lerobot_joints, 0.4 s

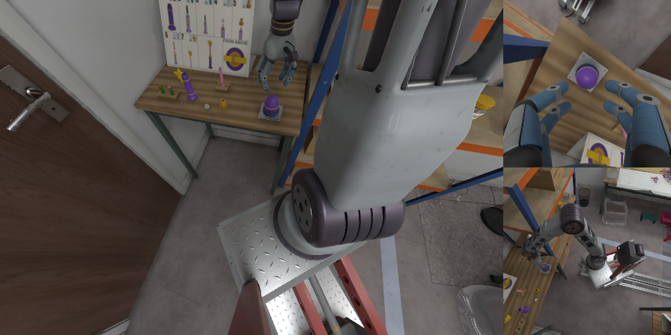R joints 17 18 118 0 44 -105, 738 -136 940, 1 0 -100, 3 100 0, 53, tips 18 -34 147, 18 35 147, -18 34 147, -18 -34 147. Torso joints 361. Base. Head -25 62. Camera 287 163 1314, 43 -20 -88, -42 -91 0
{"j1.pos": 17.1, "j2.pos": 17.7, "j3.pos": 118.2, "j4.pos": -0.2, "j5.pos": 43.6, "j6.pos": -105.2, "grip.pos": 42, "thumb_x.pos": 18.3, "thumb_y.pos": -34.3, "thumb_z.pos": 146.6, "index_x.pos": 18.4, "index_y.pos": 34.5, "index_z.pos": 146.6, "middle_x.pos": -18.4, "middle_y.pos": 34.1, "middle_z.pos": 146.5, "ring_x.pos": -18.4, "ring_y.pos": -34.0, "ring_z.pos": 146.6, "t1.pos": 361.5, "forward.pos": 0.0, "left.pos": 0.0, "turn_left.pos": 0.0, "pan.pos": -25.1, "tilt.pos": 62.0}

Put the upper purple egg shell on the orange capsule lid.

{"j1.pos": 17.1, "j2.pos": 15.6, "j3.pos": 116.6, "j4.pos": -0.1, "j5.pos": 47.4, "j6.pos": -105.2, "grip.pos": 42, "thumb_x.pos": 18.2, "thumb_y.pos": -34.3, "thumb_z.pos": 146.6, "index_x.pos": 18.4, "index_y.pos": 34.4, "index_z.pos": 146.7, "middle_x.pos": -18.4, "middle_y.pos": 34.3, "middle_z.pos": 146.6, "ring_x.pos": -18.4, "ring_y.pos": -35.0, "ring_z.pos": 146.6, "t1.pos": 361.4, "forward.pos": -0.1, "left.pos": 0.1, "turn_left.pos": 0.0, "pan.pos": -25.0, "tilt.pos": 62.0}
